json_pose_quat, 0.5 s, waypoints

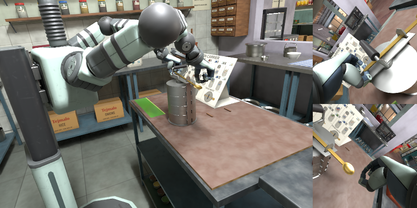R 483 -316 1031, 4 14 -99, 97 -25 0, 0, tips 14 34 91, 16 43 92, 5 36 62, -8 34 55. L 545 -88 1019, 4 -4 -100, -96 28 -5, 0, tips 14 -33 90, 16 -42 91, 6 -37 55, -8 -35 49. Base. Camera -109 -831 1268, 53 76 -37, 80 -60 -9
{"right": {"position": [0.483, -0.316, 1.031], "rotation": [0.043, -0.789, -0.610, -0.058], "gripper": 0.000, "thumb": [0.014, 0.034, 0.091], "index": [0.016, 0.043, 0.092], "middle": [0.005, 0.036, 0.062], "ring": [-0.008, 0.034, 0.055]}, "left": {"position": [0.545, -0.088, 1.019], "rotation": [0.003, -0.599, 0.800, -0.029], "gripper": 0.000, "thumb": [0.014, -0.033, 0.090], "index": [0.016, -0.042, 0.091], "middle": [0.006, -0.037, 0.055], "ring": [-0.008, -0.035, 0.049]}, "base": [0.000, 0.000, 0.000]}

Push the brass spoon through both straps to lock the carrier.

{"right": {"position": [0.482, -0.317, 1.031], "rotation": [0.043, -0.789, -0.610, -0.059], "thumb": [0.015, 0.035, 0.090], "index": [0.016, 0.040, 0.090], "middle": [0.005, 0.036, 0.059], "ring": [-0.008, 0.034, 0.052]}, "left": {"position": [0.543, -0.088, 1.019], "rotation": [0.004, -0.599, 0.800, -0.029], "gripper": 0.010, "thumb": [0.014, -0.023, 0.090], "index": [0.014, -0.055, 0.091], "middle": [0.006, -0.037, 0.059], "ring": [-0.008, -0.034, 0.055]}}
